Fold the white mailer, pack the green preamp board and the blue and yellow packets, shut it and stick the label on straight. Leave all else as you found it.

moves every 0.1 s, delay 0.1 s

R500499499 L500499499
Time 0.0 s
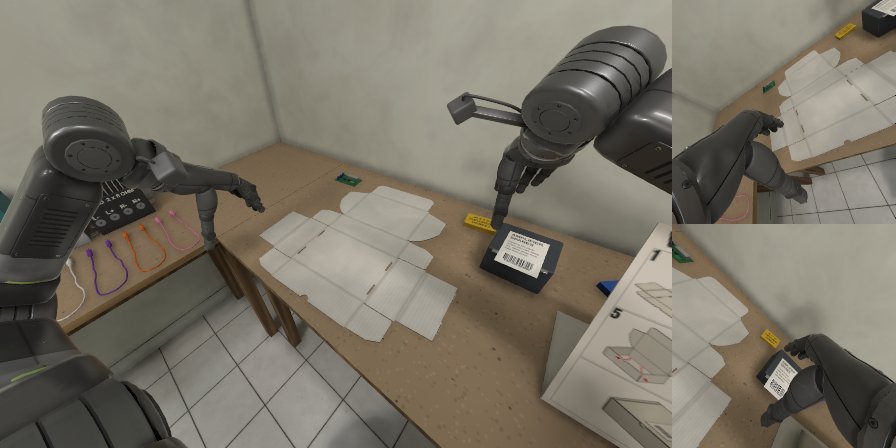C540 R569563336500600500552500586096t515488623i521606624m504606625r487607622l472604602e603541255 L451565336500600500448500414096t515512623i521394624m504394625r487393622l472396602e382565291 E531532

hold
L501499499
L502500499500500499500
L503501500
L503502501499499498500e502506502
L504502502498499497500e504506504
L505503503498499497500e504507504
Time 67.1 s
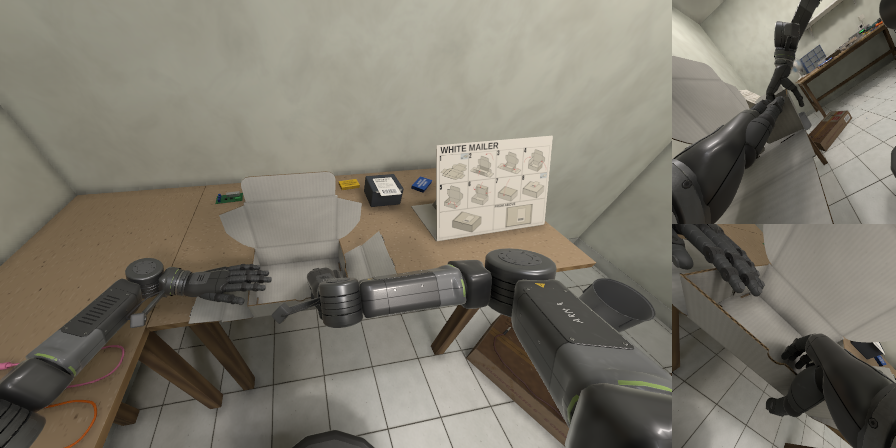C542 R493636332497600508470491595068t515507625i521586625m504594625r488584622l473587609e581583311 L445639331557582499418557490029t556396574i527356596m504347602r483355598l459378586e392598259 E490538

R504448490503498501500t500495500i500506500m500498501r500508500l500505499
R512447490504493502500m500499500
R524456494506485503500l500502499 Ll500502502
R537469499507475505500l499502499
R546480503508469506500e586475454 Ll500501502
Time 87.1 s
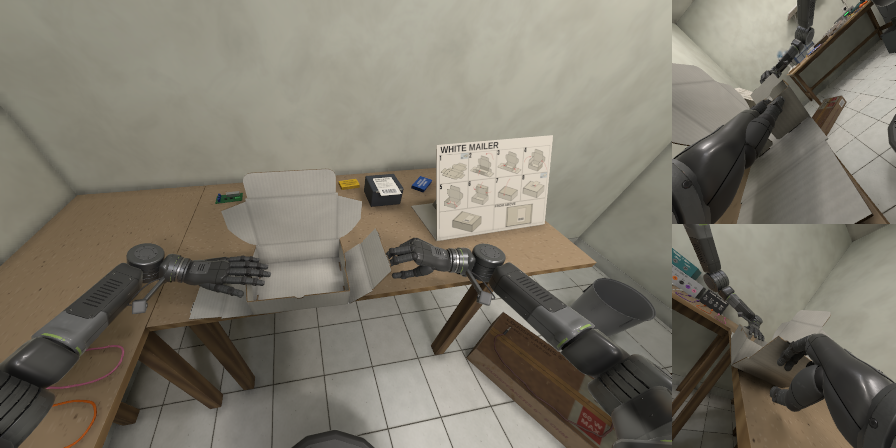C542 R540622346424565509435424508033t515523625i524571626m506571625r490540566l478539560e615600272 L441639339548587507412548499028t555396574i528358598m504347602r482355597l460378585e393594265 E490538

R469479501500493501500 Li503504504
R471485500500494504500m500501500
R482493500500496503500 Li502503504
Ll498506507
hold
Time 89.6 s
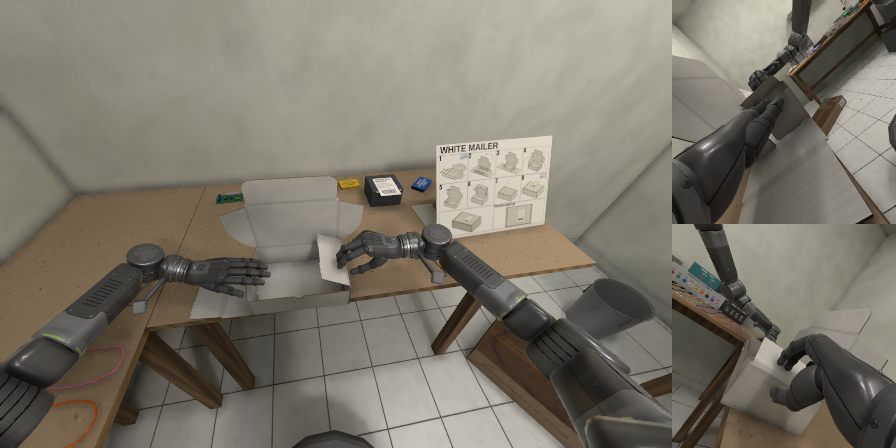C542 R511619346430571494429429494034t515523625i524572626m506570624r490540566l478539560e600602288 L441639339548587507412548499030t555396574i527355595m504347602r482355597l460378587e393594265 E490538

R489509500503500466500i499499500 Li503505506l496503501
R491510500503501466500 Ll497503500
R494507500503501476500 Li505505505l498503501
Ll499502501
R500501499500500498500m500499501 Li506505505
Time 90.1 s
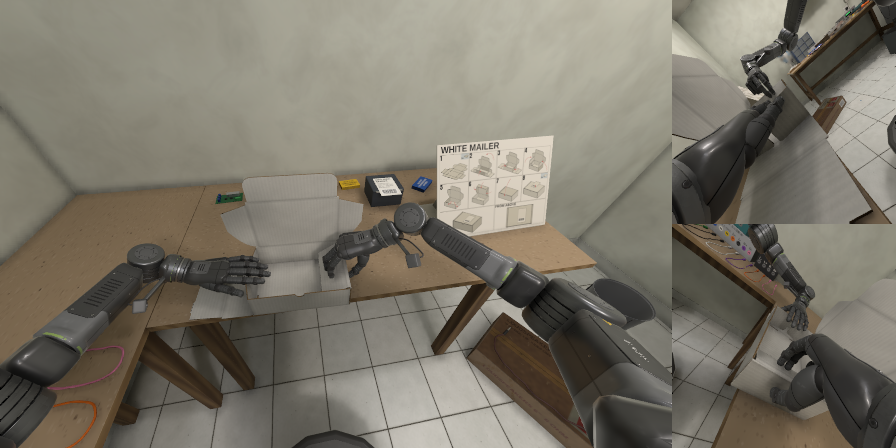C542 R508625345473596497404473491035t515522625i523571625m506572625r490540566l478539560e599589299 L441639339548588506412548498030t555396574i525355596m504347602r482355597l458379585e394594265 E490538

Li506504504l500501501
Rt499501499m500498500 Li506505505l500502502
Li507504503l500501501
R500500500500500500500t500504499i500498500m500496499 Li507505504l500501503
R501500500t501509499i500496499m500495498r500500498l501500499 Li507503501l500500502
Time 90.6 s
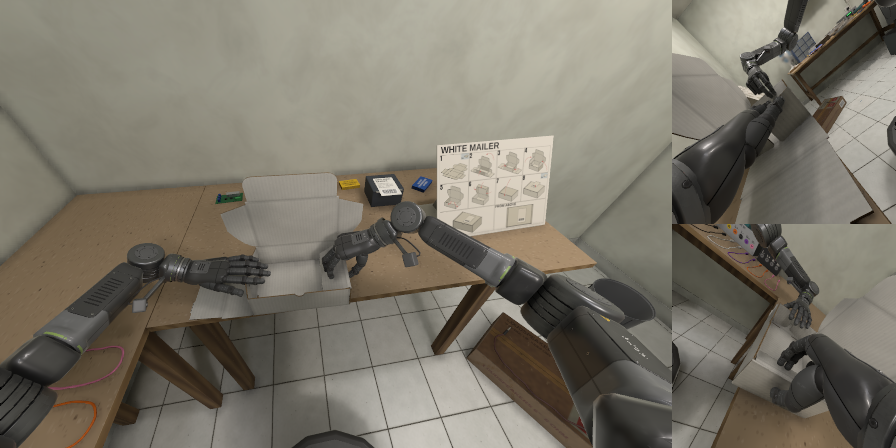C542 R508625345476597497403475491035t515522624i523571625m506572626r490540566l478539560e599589299 L441639339548588505412548497029t555396574i526356597m504347602r482355597l459379585e394594265 E490538

R503500500500500499500l501500498 Li507503502l500502503
R504501500r500500498 Li506502500
R504501499500500498500t500505499r500500498l500500498 Li506502500
R504501499500500498500m500495499 Li506500498l500503504
R505501499500500498500i500496499 Li506501498
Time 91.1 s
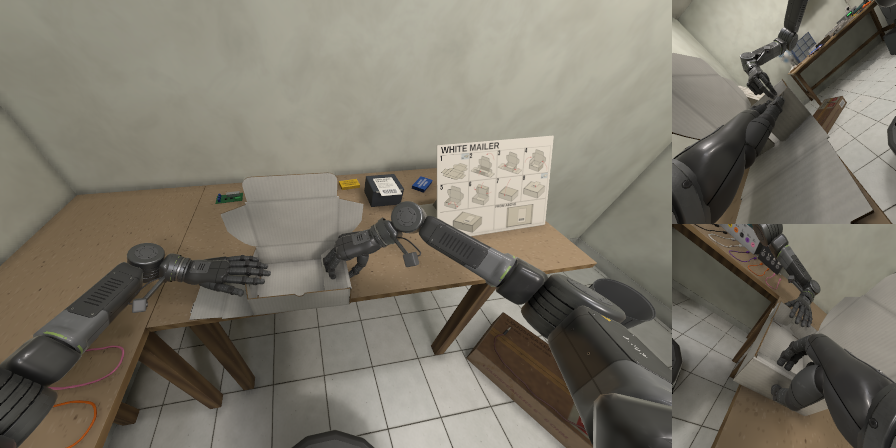C542 R509626345477597497403477491029t515526624i524570625m506571625r490540564l479539558e599589299 L441639339548588505412548497029t555396574i527356597m504347602r482355597l460378585e394594265 E490538

R505501500500500498500 Li506499496l500503504
R505501500501500498500 Li504499496l499504504
R504501501501499498500t500502500i499498500m500496499 Li502502499
R503501502500498499500 Li496501502l500504505
R502500503500497500500 Li494502505l500507508
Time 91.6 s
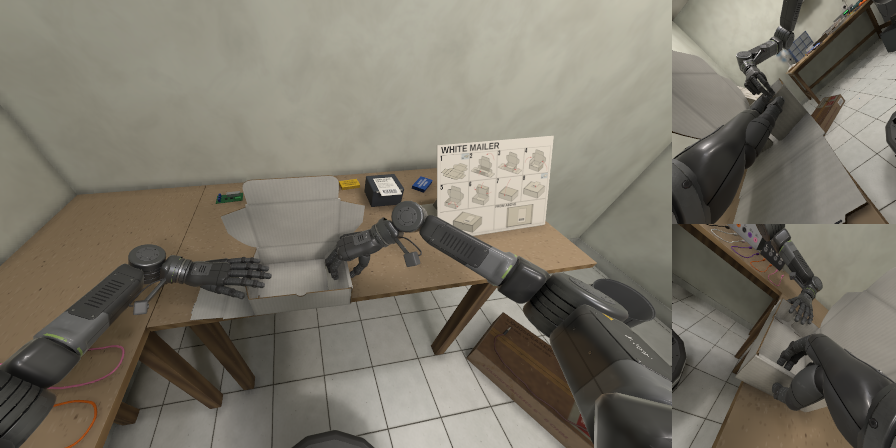C542 R511626345480598498402480491026t515529623i524570625m507571625r490540563l479539557e600588300 L441640339547588506412547499030t555396574i533355592m504347602r482355597l459375582e394595265 E490538

R502500503500497500500e497497504 Li495500503
R502501503e498497503 Li497501502
R501501502500499500500 Li498501502
Ll500504506
Li499502503
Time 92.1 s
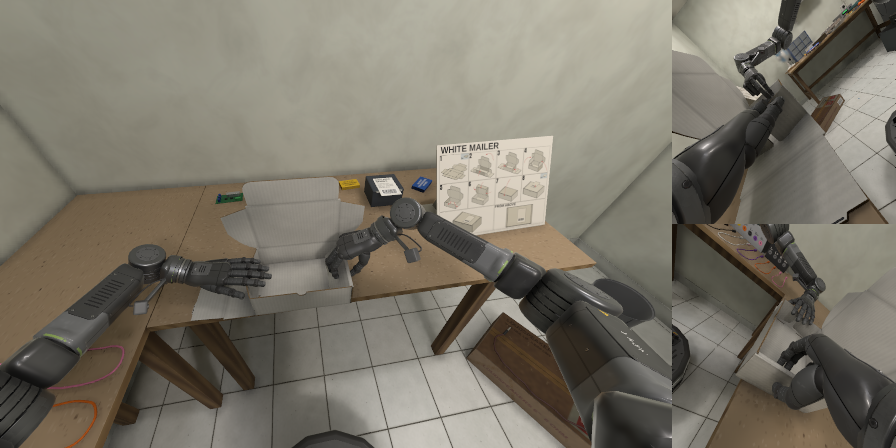C542 R511626347481598497403480487026t515529623i523570625m507570625r490540563l479539557e598587301 L441640339547588506412547499030t555396574i527355594m504347602r482355597l460377584e394594265 E490538

Li499504505l500506507
R501500501500500498500 Li499504505l500508509
R500500501501500492500
R498500500502500487500
R497501500502500484500
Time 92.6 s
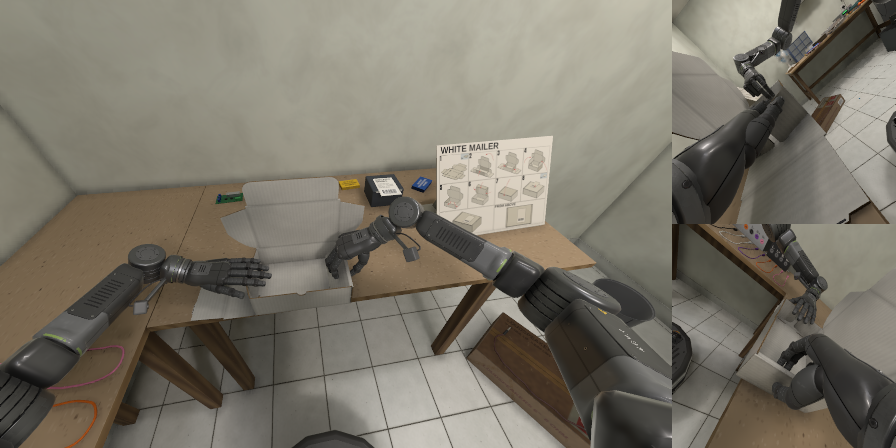C542 R511626347484599497402484487026t515529623i523570625m507570625r490540563l479539557e597586302 L441640339547588507412547499029t555396574i526356596m504347602r482355597l460377585e393594265 E490538

R497501500502500484500 Li500503504
R497501500502500484500t500503500i500496500m499496500
R496501500502500484500i500497500 Li500503503
R496501500502500483500i500497500 Li500502503
R497501500502500485500t500506498i500497499m500496499 Ll501506506
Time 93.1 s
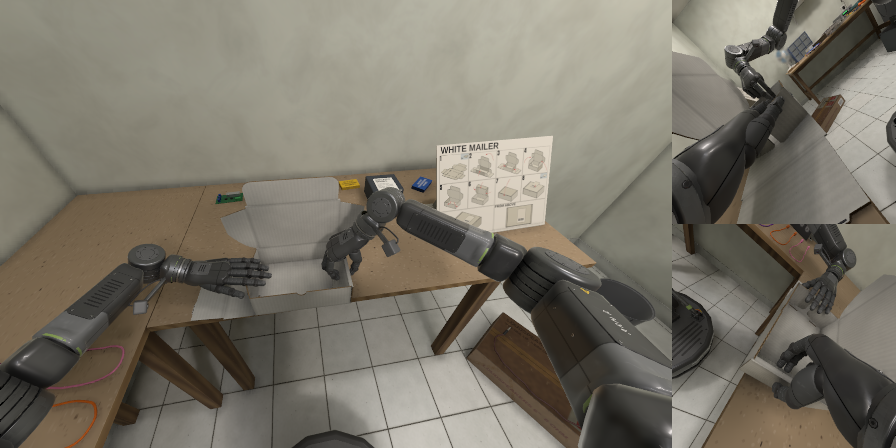C542 R510626347512599501402512487022t515530624i523567625m506567625r490540563l479539557e590580309 L441640339547588507412547499029t555396574i526356596m504347602r482355597l460377585e394594265 E490538

R498505500502500491500t501508498i500497499m500496499r500501499 Li500503503
R499509500t501510497m500496499l500501499 Li501503503l501505505
R499511500t501510497i500498500
R500512500t501512497i500498500m500497500r500500499 Li500503503
R502511500t501514496m500496499 Li500503503l500505505
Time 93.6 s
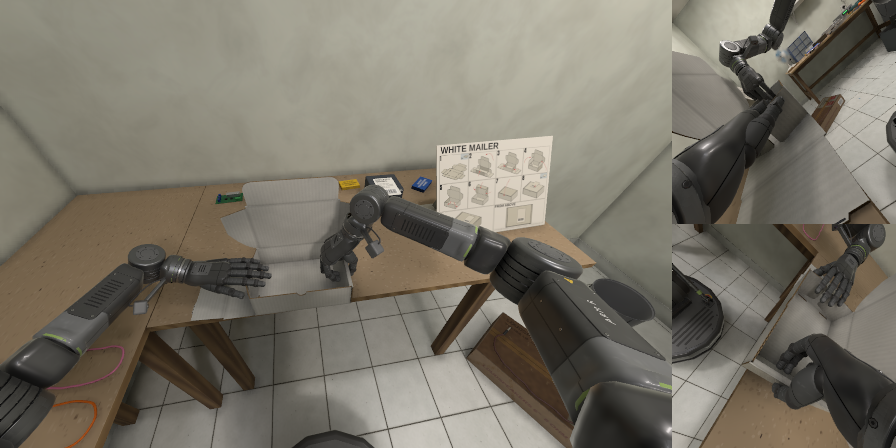C542 R510628347525597504404525487020t515529624i523564624m506565624r490541562l479540556e586579311 L441640339547588507412547499029t555396574i527357597m504347602r482355597l460378585e394594265 E490538

R504508500499500500500t501515496i500498500l500500499
R505505500499500503500t501517495i500497500m500495499r500500499 Li500502503
R505502500499500505500 Li500503503
R505499500498500507500t501517495i499495499m500493498 Li500502503
R505498500498500507500t501517495i499493498m500491497r499501499l501500499 Li500502502l500506506
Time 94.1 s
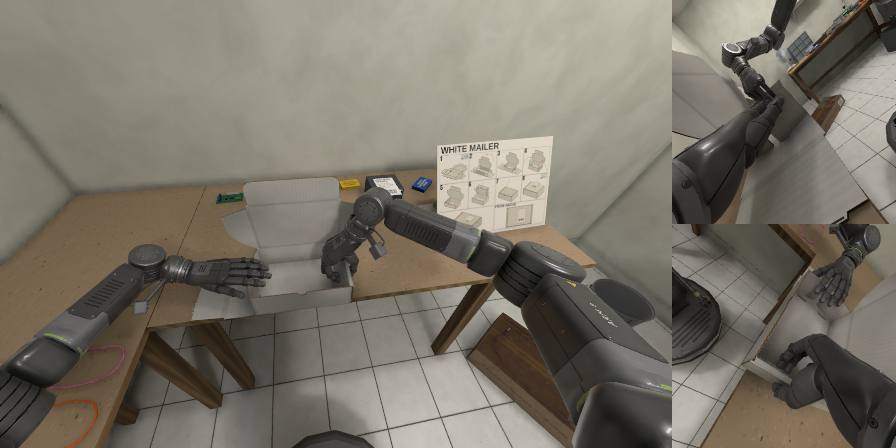C542 R510629347521598503403521487020t515531623i524565625m506566625r490541561l478540555e588580310 L441640339547588506412547499029t555396574i527357597m504347602r482355597l460378585e394594265 E490538

R503498500499500506500
R502498500500500504500t501517494i499490497m499489496e507499497 Li500502502
R502498500500500503500t501518493i498488496m499487495r500500499 Li500502502
R502498500499500503500t502519493i498487496m499486495l500500499
R502498500499500504500
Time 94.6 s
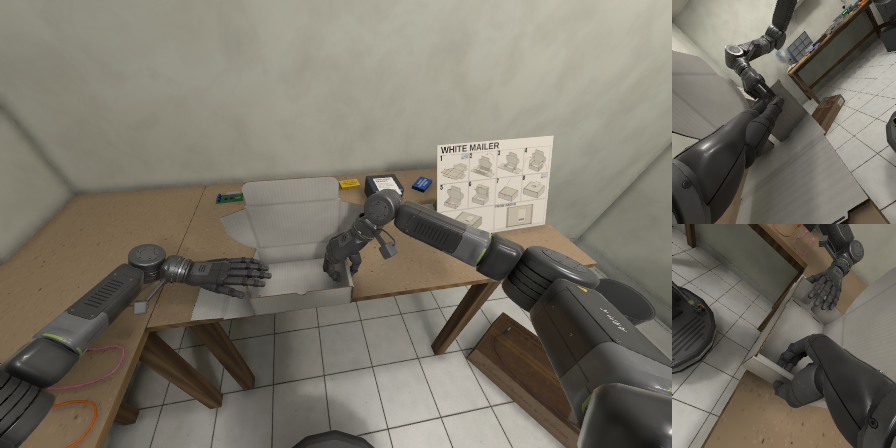C542 R511628347512599502402512487017t515533623i523566625m506566625r490542560l479540554e591580308 L441640339547588507412547499028t555396574i527358598m504347602r482355597l460378586e394594265 E490538

Rt502521492i499486496m499485494r500501499 Li500502502
R502499500500500502500
R502499500t502522491i498486495m499484493r500501499l500501499 Ll499505506
Rt503523491i498485495r500500499
Rt503524490 Ll500505506
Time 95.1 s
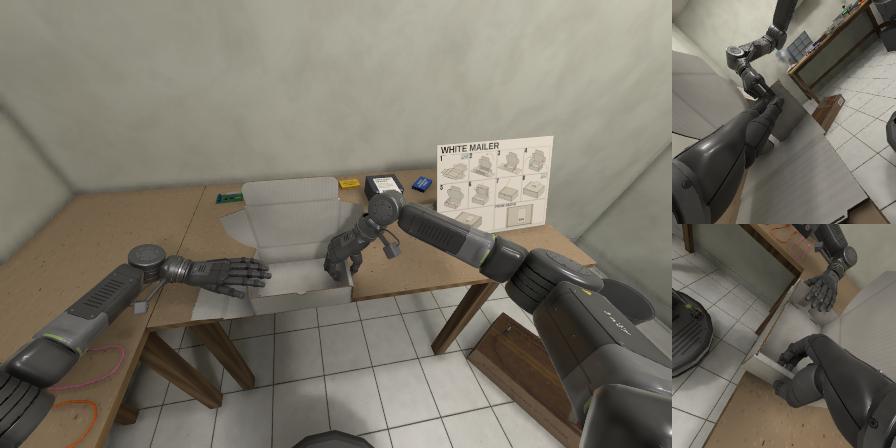C542 R511628347508600501401508487016t515534623i523565625m506566625r490542559l478541553e592581307 L441640339547588507412547499028t555396574i527359598m504347602r482355597l460378585e394594265 E490538

Rt503525490i498484495m500483493r500500499 Li499501502l500505506
Rt503526489m500483492 Li499500502
Rt503527488i498483494m500482492l501500499 Li500500501l500505505
Li500500501l500505505
Rt504528487i498482493m499481491r500501499
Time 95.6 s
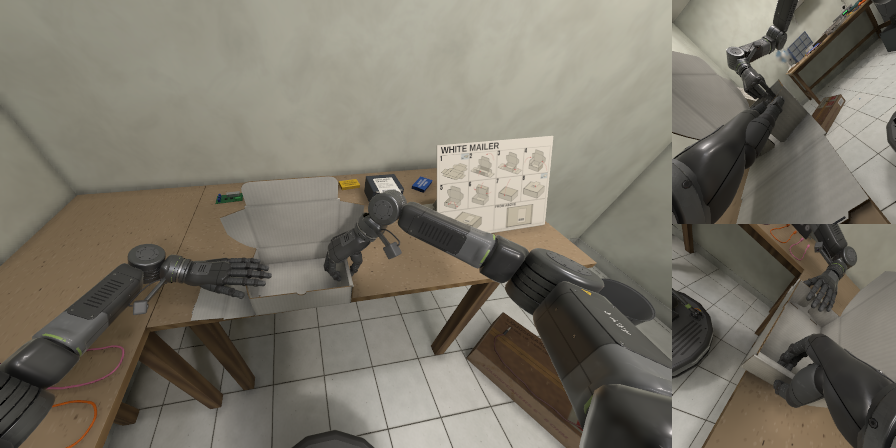C542 R511628347508600501401508487016t515534623i523565625m507566625r490542558l478541552e592581307 L441640339547588507412547499029t555396574i526356596m504347602r482355597l460377585e394594265 E490538

Rt503529486 Ll500505505
hold
Li501503504
Li501504504l499505505
Li501504505
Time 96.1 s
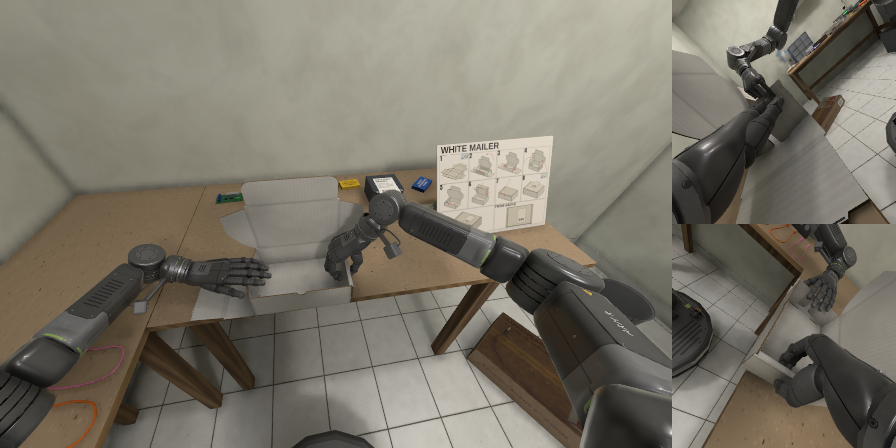C542 R511628347508600501401508487012t515536622i523563625m508564625r490543557l479541552e592581307 L441640339547588506412547499030t555396574i526354594m504347602r482355597l460378586e394594265 E490538

Ll499505505
Rt504529487i498485495m498485493r500500499l500501499 Li500503503
Li500502503
Rt504529486m498488494 Li500503503
Li500503503
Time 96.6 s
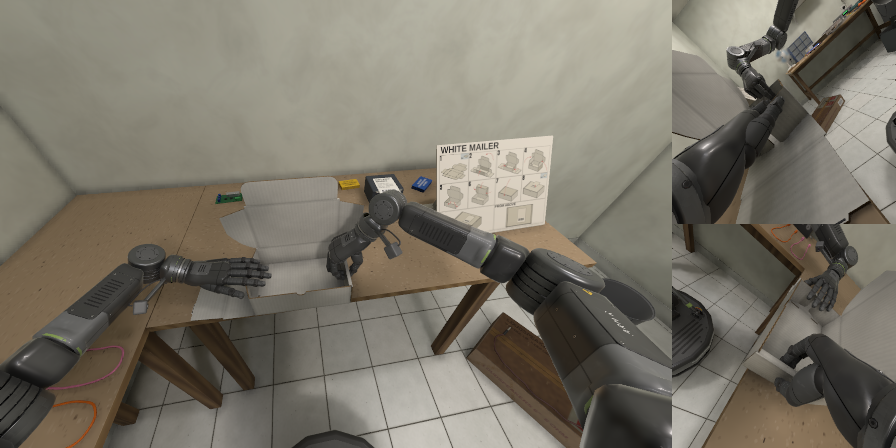C542 R511628347509600501401509487004t515538622i522557623m508557623r490544556l478542551e592581307 L441640339547588506412547499029t555396574i527356596m504347602r482355597l460378586e394594265 E490538

R499499499i499488495 Li500506506
R499498499m498487494 Li501507508
Li501504504l500503503
R499498498 Li501508507l500502503
Li502504503
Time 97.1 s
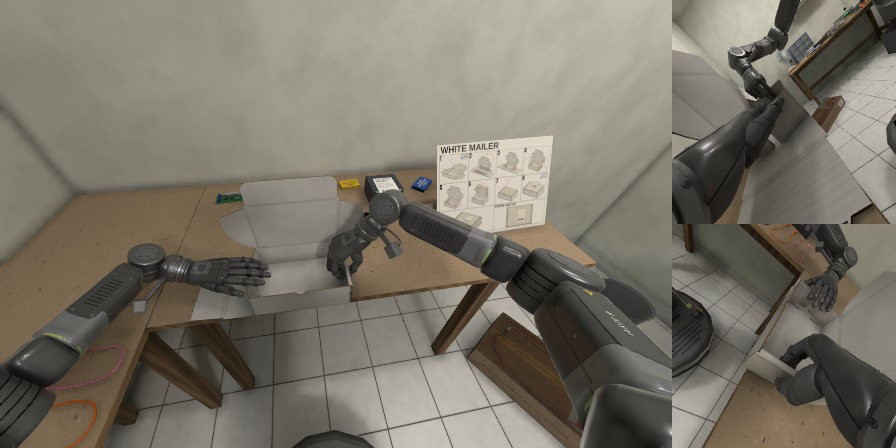C542 R511628347508600501401508487003t515538622i523557624m507557623r490544556l478542551e592581307 L441639339548588506412548499029t555396574i526356597m504347602r482355597l460380588e393594265 E490538

R499498498 Li501507506l500501501
Li502503501
hold
Ll499500501
Li501503501
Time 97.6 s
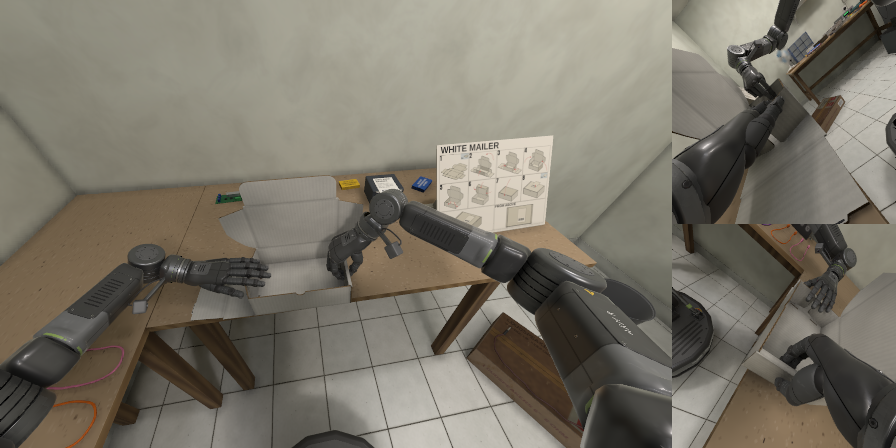C542 R511627346508600501401508487003t515538622i523557624m507557623r490543556l478542551e593581307 L441640339547588506412547498028t555396574i527359599m504347602r482355597l461377584e394594265 E490538

Li500501500
Li500500499l499506507
R499500500500500501500t503526488i498489496m499488494 Li500498499
R501500500499500508500t503522491i499492497m499491495 Li500499501l499507508
R503500501498500515500t502519493i499493498m499492496 Li499497499
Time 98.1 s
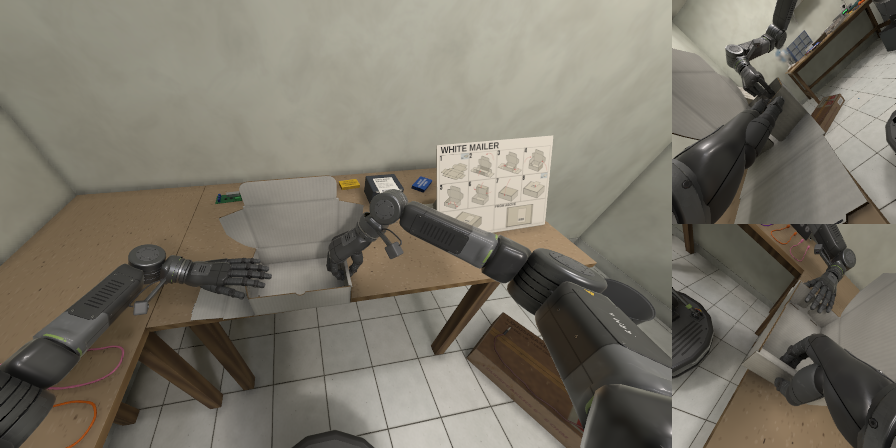C542 R511627346507600501401507487004t515538622i523557624m507557623r490543556l478542551e593581307 L441640339547588507412547499028t555396574i527359597m504347602r482355597l460375582e394595264 E490538

R504500502497500519500t502516494i499495498m499493497 Li499499500
R504501503497500519500t502515494i499495498m499494497 Li499501502l499506507
R502505502498500513500t501514494i500496498m499495497 Li500501502
R500509501t501513495i500497499 Ll500506507
R499511501m500496498 Ll500507507
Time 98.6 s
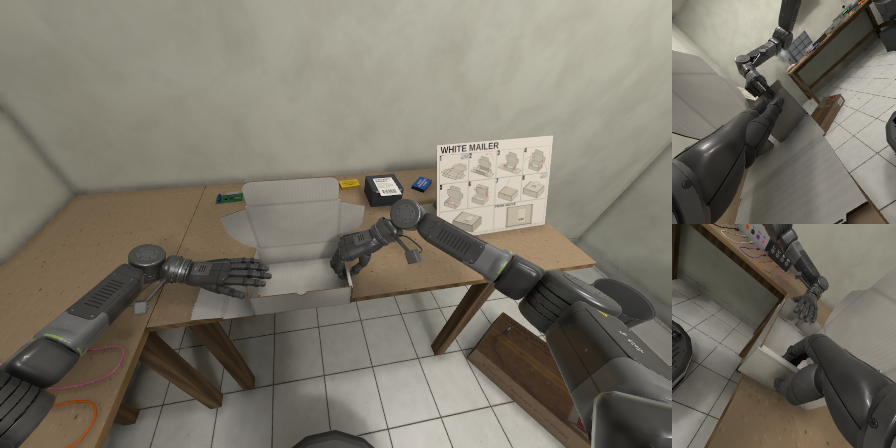C542 R511628347481598498403481486005t516537623i523557624m506557623r490544556l478542551e598587301 L441640339547588507412547499030t555396574i527355595m504347602r482355597l459376584e393595265 E490538

R499514501t500513495
R499516501t501513496i499496499 Ll501506506
R500519500 Li500502503
R500519500 Ll502505506
Ri500497499m500497499 Li501504504
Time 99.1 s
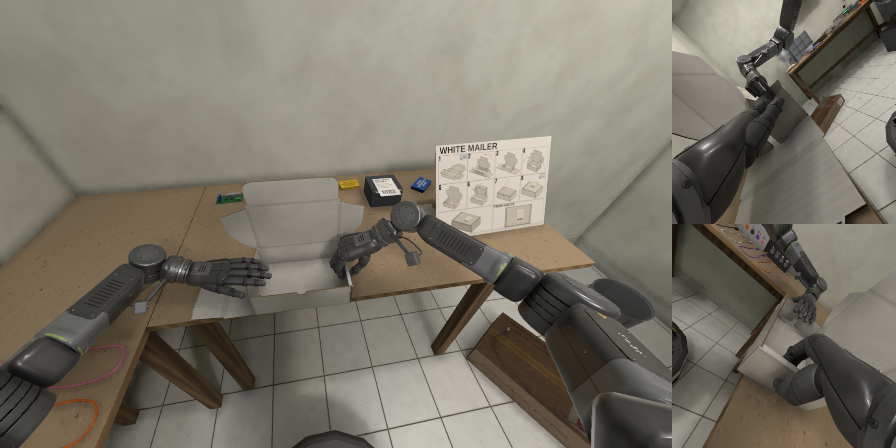C542 R511628348480598500403480485005t517536623i523556624m506556623r490544556l478542551e598588302 L441640339547588506412547499030t555396574i526354594m504347602r482355597l459379586e393595266 E490538

R500519500 Ll502504505
Ll502504504
Ll502504505
hold
Ll502505505
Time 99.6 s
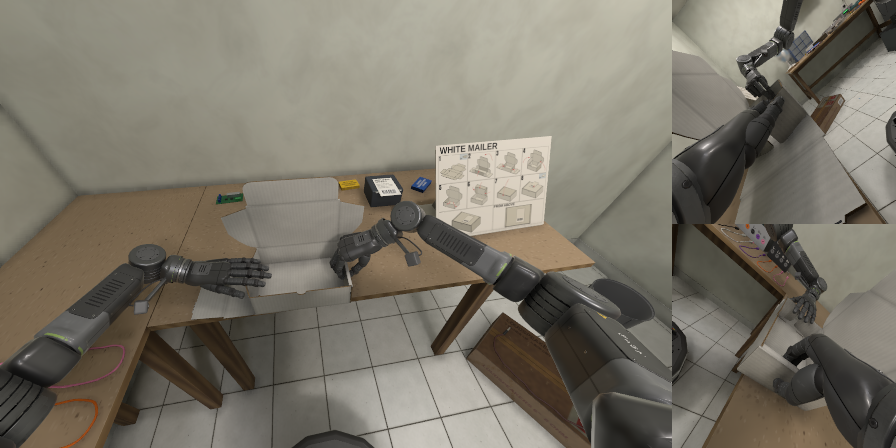C542 R511628348480598500403480485005t517536623i523556624m506556623r490544555l478542550e598588302 L441640340547588506412547499028t555396574i527358598m504347602r482355597l460376584e394595266 E490538

Ll502504505
Rt500517494i499496498m499496498 L500508500
R500517500t502528487i498490496m499490495r500499501l500499501 L503506500l502505506
R500514500t503532484i498488495m499489494 L507504500l502505506
R500512500m499489494 L508504500
R500509500r500499500 L507504500
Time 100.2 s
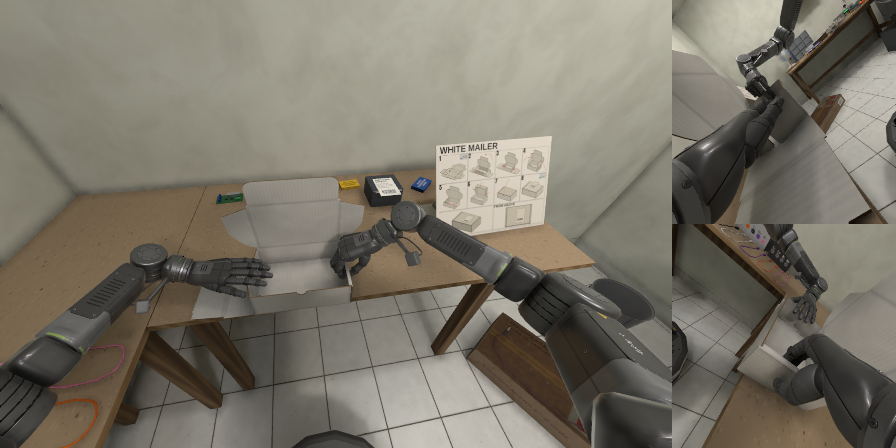C542 R511628348480598500403480485004t517537623i523555624m506556623r490544556l478541551e598588301 L442640340546588506412547498028t555396574i527358598m504347602r482355597l461377585e394595266 E490538

R499507500 L506503500
R499505500l500501500 L506500500l500504504
R499504500 L503488499498500499500i500499500l500504504
R499503500 L498473496498500497500i500498499l500504504
R500502500 L484462489498498492500l500501500
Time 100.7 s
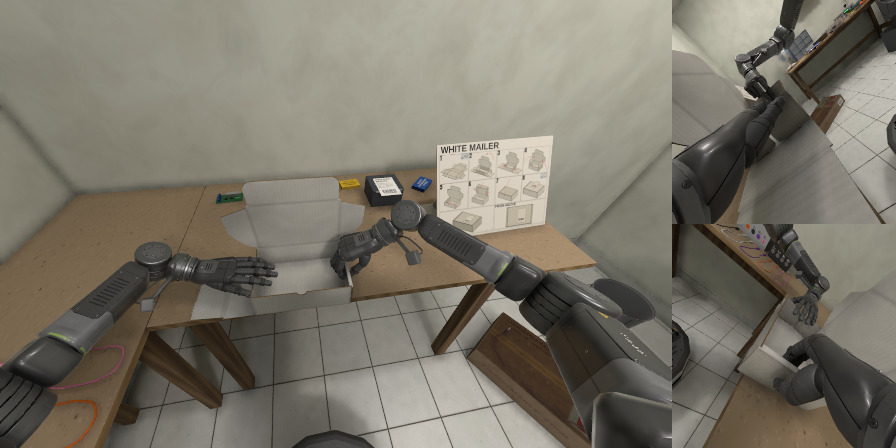C542 R511628347481598499403481486003t516537623i523556624m505556623r490544556l478542551e598588300 L445638339546588505412547498028t556396574i527358598m504347602r482355597l461380588e394594265 E490538

R501501498498500500500 L470462480498496490500i500500499l499497497
R501501494498499500500 L456470473499493492500l499496496e470488464
R500501489498498500500 L449477471500492496500l499497497e469485460
R500501485499497500500e504498498 L446482471500492498500i500501500e472483460
R500501486i497486494 L449485472500492498500i500497496
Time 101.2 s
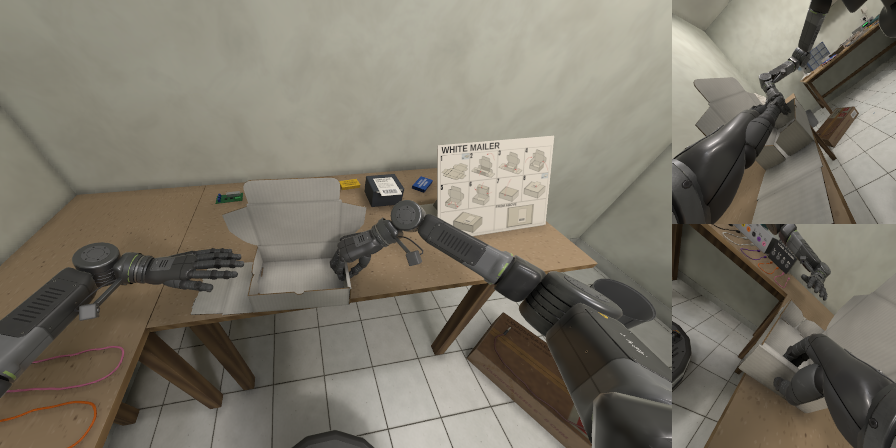C542 R511628345480598498403480484003t517538623i523557624m504556623r490543555l478542551e599588300 L430622329556583508418556490028t556396574i527359600m504347602r482355597l460378586e382589251 E490538

R501501490499498500500 L468489482500495499500
R501501496 L488496492
Li500497496
Rt502528485i499484492 Li500501500
Li500497496
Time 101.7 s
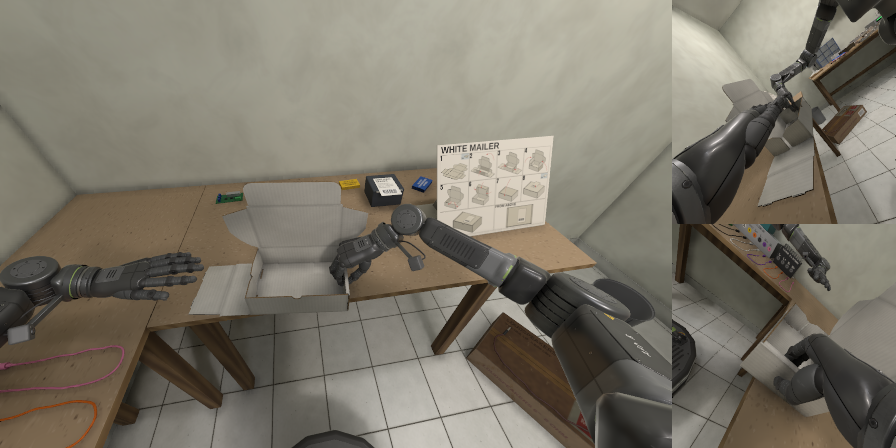C542 R511628342480598497404480482003t517538623i522558625m504556623r490543555l478542551e600588299 L415618322556582512420558484028t556396574i527359600m504347602r482355597l460377585e376585241 E490538

hold
hold
Rt501529485i496485493
hold
Li500501500
Li500497496
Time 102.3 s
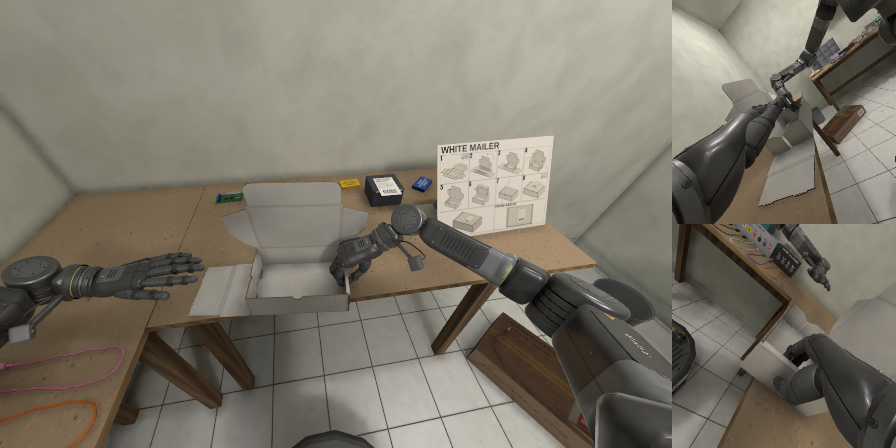C542 R511628342480598497404480482003t518538623i524557624m505556623r490543555l478542551e600587299 L416618322556582512420558484028t556396574i526359600m504347602r482355597l460377585e376585241 E490538

L501499499
hold
Lt503502501i500498497
Lt519519512i499507507m500506507r501502503
Lt521548530i497519516m500517515r502510510l502503504
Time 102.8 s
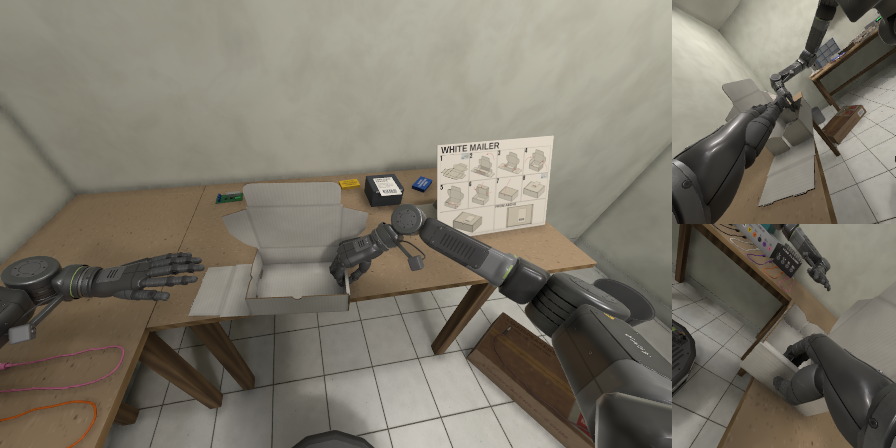C542 R511628342480598497404480482003t518538623i524557624m505556623r490543555l478542551e600587299 L416618322556582512420558484029t558397575i526360601m504347602r482355597l460377585e376585241 E490538

Lt499576544i496527519m500533520r503522518l505507508
Lt456589539i496525515m500535516r504526518l509513513
Lt446570520i498516508m500525508l509514512
Lt459540504m500514502r502516507
Lt482519497m500507500r501511504l503505504
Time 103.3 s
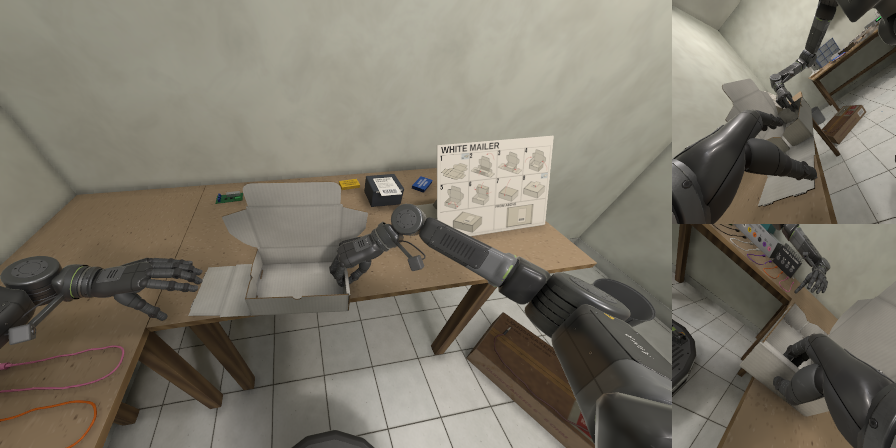C542 R511628342480598497404480482003t518538623i524557624m505556623r490543555l478542551e600587299 L416618322556582512420558484095t530501626i521393624m504389625r487384619l470391599e376585241 E490538

Lt491507498l502502502
L500499506498495504500t493494500i500506501m500507500r500508501l502505503
L498500518493486511500t495489501i500511501m500512500r500512500l501509505
L496500528490479517500t498488501i500512501m500513501r500511500l500510505
L495501532489476520500t500488500i500512500m499513500r500511500l500510504
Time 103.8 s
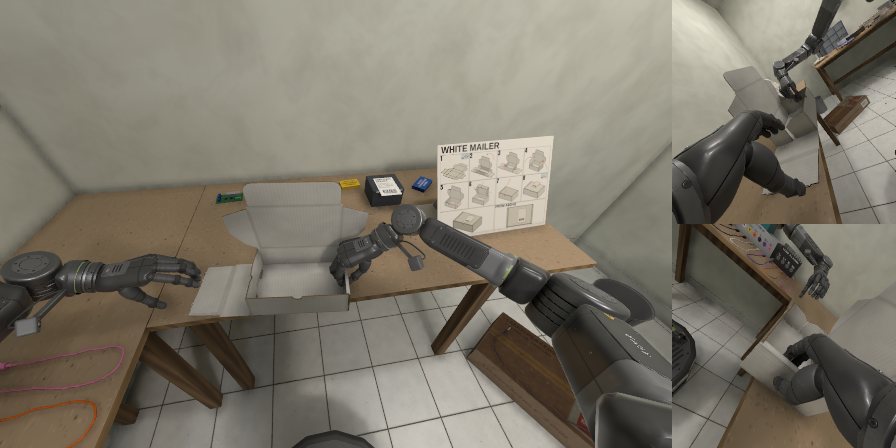C542 R511628342480598497404480482003t518538623i524557624m505556623r490543555l478542551e600587299 L415619327547587513417548471085t515503624i521403625m505402625r488401622l472402606e375583241 E490538

L496501534490476520500t500489500i500512500m499512500r500511500l500511503
Rt500528486 L498502535490476520500t500490500i500511500m500512500r500511500l500510501
L501504536489475519500t500489500i500512500m500512500r500511500l500512500
L504507536488475518500t500490500i500512500m500512500r500512500l500511500
L508512535486476517500t500491500i500505500m500505500r500510500l500506500e517491541
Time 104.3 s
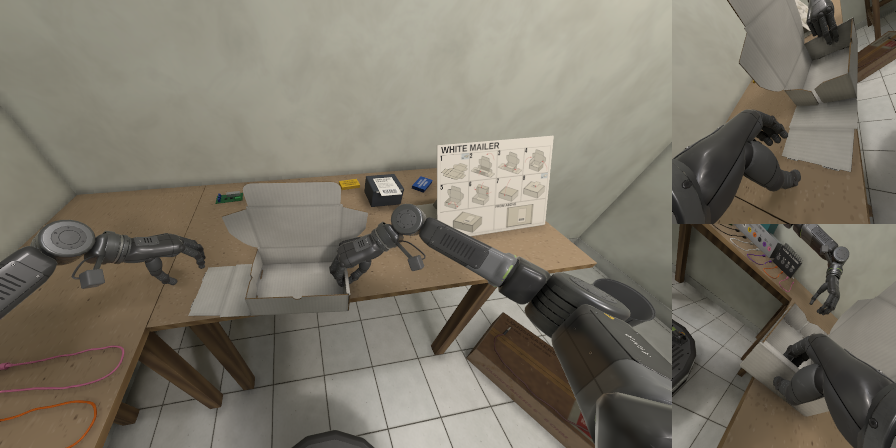C542 R511628342480598497404480482003t517538623i524557624m504555623r490543555l478542551e600587299 L412621344511599506428512432049t515486625i521422626m504422625r488419622l472420609e376577249 E490538

L513519533485477516500t500498500i500504500m500504500r500505500l500503500e523492545
L513525525487481512500t500497500r500503500
L510530513493489507500t500494499i500505500m500503500
L505525499497495503500t500498500i500501500m500501500
L502514489500496501500
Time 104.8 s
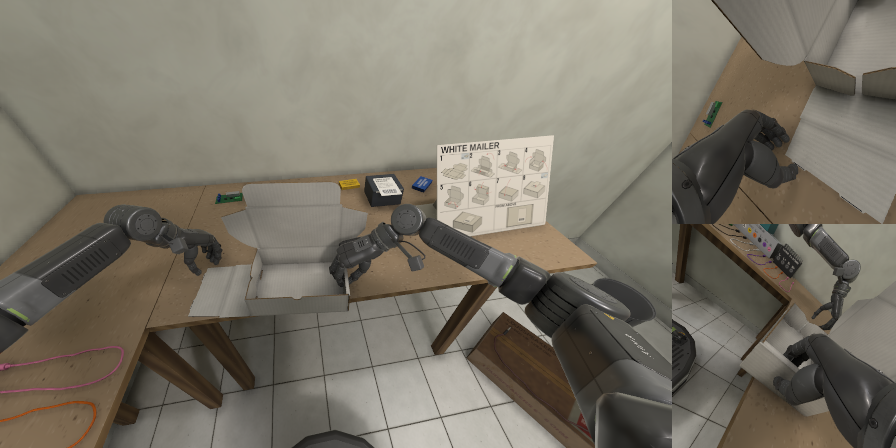C542 R511628342480598497404480482003t517538623i524557624m505556623r490543555l478542551e600587299 L416633355493599487452485414034t515477624i521429626m504428625r488427622l472425609e385575267 E490538

L501503485500495500500
L501502482500495500500i500499500
L501502481500496500500
L500502481499496500500
L500502482499495501500
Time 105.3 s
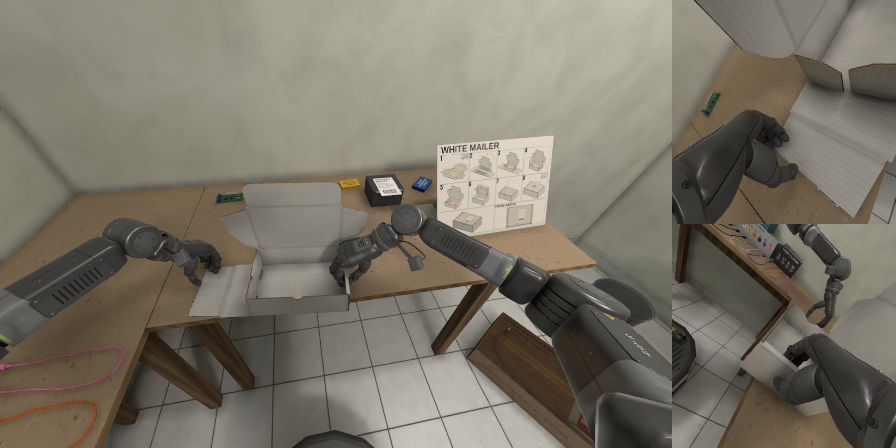C542 R511628342480598497404480482003t517538623i524557624m504556623r490543555l478542551e600587299 L416634348494599487458486410036t515479625i521427625m504428625r488427622l472425609e382577262 E490538

L500503482499495501500
L501496486500497499500
L503485493502500498500i501502500
L508478497508504494500
L515482492515508490500
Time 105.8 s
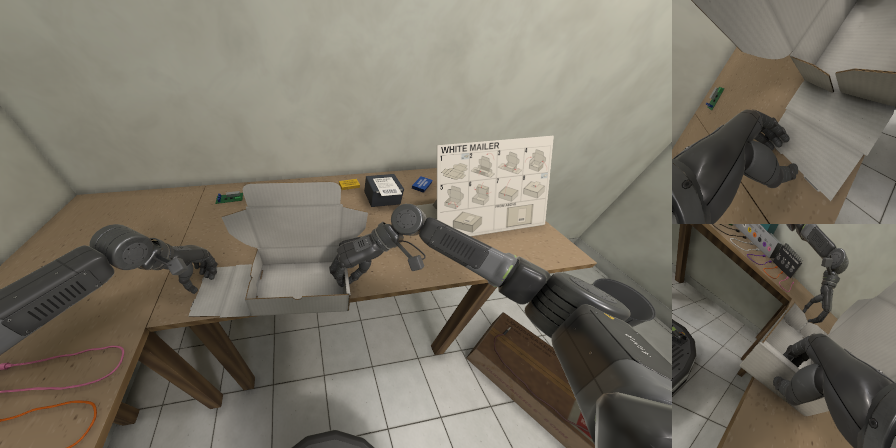C542 R511628342480598497404480482003t517538623i524557624m505556623r490543555l478542551e600587299 L417631343496599489462489408035t515479625i521428625m504428625r488427622l472425609e378576256 E490538

Rt499528486i496484493 L519490483519510487500i500499500
L520493480520511486500
L515494484516508489500
L508496492509504494500
hold
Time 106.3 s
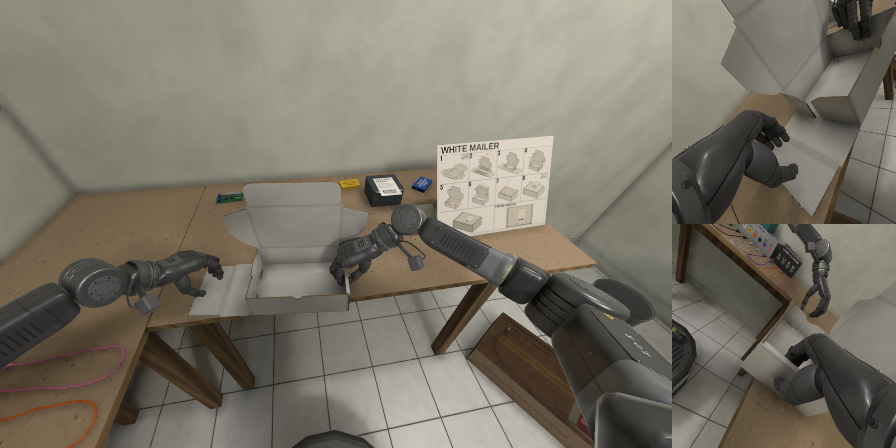C542 R511628342481598497404480482003t517538623i521557624m504556623r490543555l478542551e600588299 L426626338516597517450523416036t515479625i521427625m504428625r488427622l472425609e372576241 E490538

hold
hold
R500501500499498500500
R500501500499496500500
R500501500499494500500
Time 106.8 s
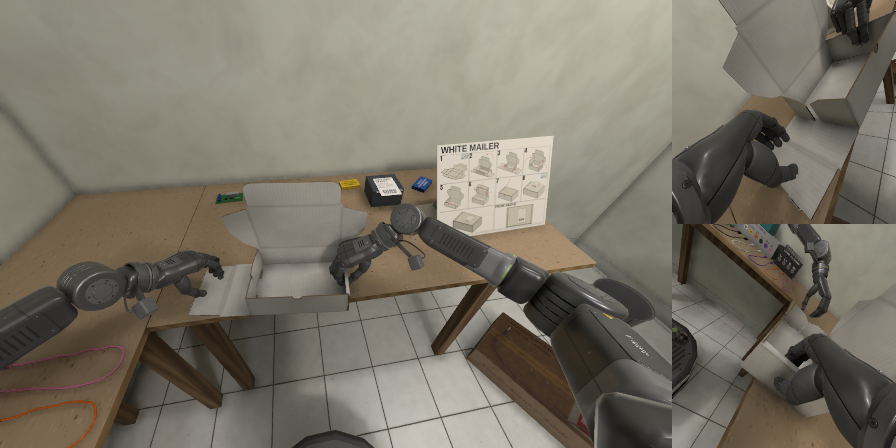C542 R511628342481598496404480480003t517538622i521558624m504556623r490543555l478542551e600588300 L426626337517597518450525417036t515479625i521427625m504428625r488427622l472425609e372576240 E490538

R500501500500493500500
R500500500500493500500
R500500500500494499500
R500500499499496499500
hold
